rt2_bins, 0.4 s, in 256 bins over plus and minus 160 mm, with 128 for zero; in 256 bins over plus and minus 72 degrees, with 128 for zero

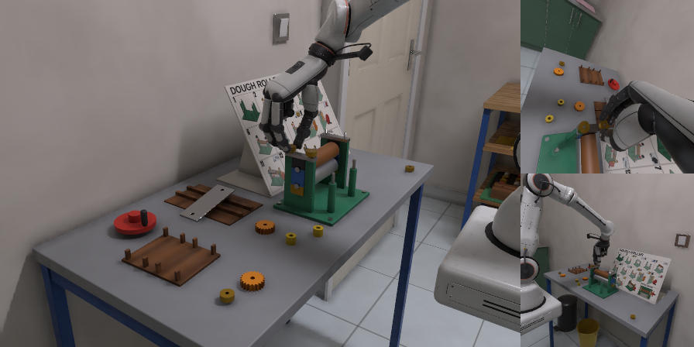R 566 35 168, -1 0 -100, 55 83 -1, 13, tips 16 48 176, 34 82 177, 8 83 177, -14 58 82, -30 58 75. Base. Camera 52 882 496, 54 -76 -38, -81 -58 1

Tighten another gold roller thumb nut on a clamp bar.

0 127 128 128 128 128 79 255 129 124 130 128 130 129 128 130 129 128 129 127 128 129 127 128 128 128
